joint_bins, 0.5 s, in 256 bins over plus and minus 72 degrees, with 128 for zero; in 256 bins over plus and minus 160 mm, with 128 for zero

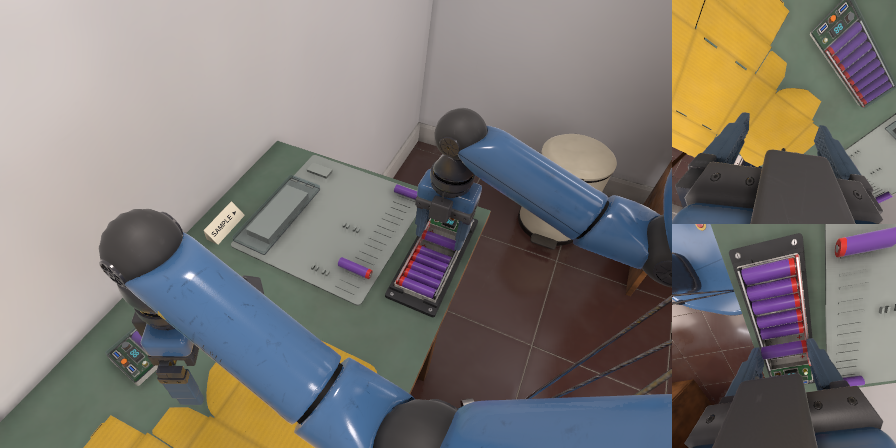R joints 15 -15 121 0 -106 -97, 329 -283 59, 0 0 -100, 99 -14 0, 63. L joints -12 27 86 0 -112 32, 571 110 148, 0 0 -100, 33 -94 0, 94. Torso joints 689. Camera 286 310 717, 26 -62 -74, -93 -35 -3

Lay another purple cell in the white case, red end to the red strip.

128 128 124 128 133 128 155 128 128 128 128 128 128 255 128
